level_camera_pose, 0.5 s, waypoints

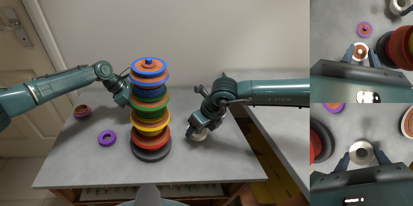R 154 443 345, -11 98 18, 85 0 53, 71. L -57 427 451, 59 81 3, 4 0 -100, 42. Base. Camera 491, 0 67 74, 100 0 0
R539611336489598518585500553071 L486607363559581503504500400042 B500500500

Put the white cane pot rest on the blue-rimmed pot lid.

R532562334489598518585500553062
